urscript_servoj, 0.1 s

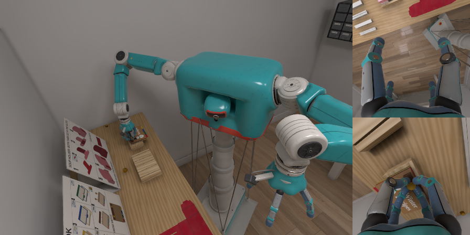R joints 25 99 -65 122 75 -50 138, 261 -483 74, 0 0 -100, -19 -98 0, 13, tips 0 -12 123, 13 0 123, 0 14 123, -14 0 123. L joints 65 73 -39 110 -82 109 -37, 410 336 354, 0 0 -100, 0 -100 0, 126, tips 0 73 123, 73 0 123, 0 -73 123, -73 0 123. Torso joints 546. Base. Camera 766 334 851, -61 -53 -59, -59 80 -11
servoj([0.4278, 1.7264, -1.1301, 2.1228, 1.3087, -0.8700, 2.4070]) # right
rq_move(228) # right
set_thumb([0.000, -0.012, 0.123]) # right
set_index([0.013, 0.000, 0.123]) # right
set_middle([0.000, 0.014, 0.123]) # right
set_ring([-0.014, 0.000, 0.123]) # right
servoj([1.1333, 1.2708, -0.6757, 1.9264, -1.4242, 1.9086, -0.6499]) # left
rq_move(0) # left
set_thumb([0.000, 0.073, 0.123]) # left
set_index([0.073, 0.000, 0.123]) # left
set_middle([0.000, -0.073, 0.123]) # left
set_ring([-0.073, 0.000, 0.123]) # left
set_torso([0.546])
set_base([0.000, 0.000, 0.0000])

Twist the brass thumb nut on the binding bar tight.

servoj([0.4462, 1.7278, -1.1524, 2.1236, 1.3062, -0.8659, 2.9076]) # right
rq_move(255) # right
set_thumb([0.000, -0.013, 0.123]) # right
set_index([0.014, 0.000, 0.123]) # right
set_middle([0.000, 0.015, 0.123]) # right
set_ring([-0.015, 0.000, 0.123]) # right
